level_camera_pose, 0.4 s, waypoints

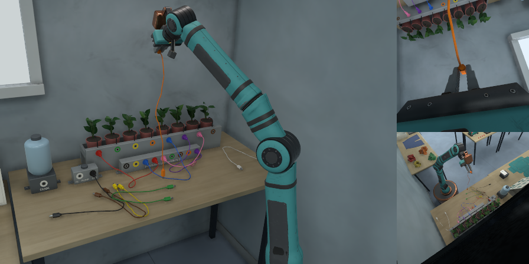R -142 266 1409, -41 58 70, -87 0 -50, 16. Camera 910, 2 40 92, 100 -5 0
R465567602459558570413500450016

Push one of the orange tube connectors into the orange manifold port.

R479606623462564566413500450000
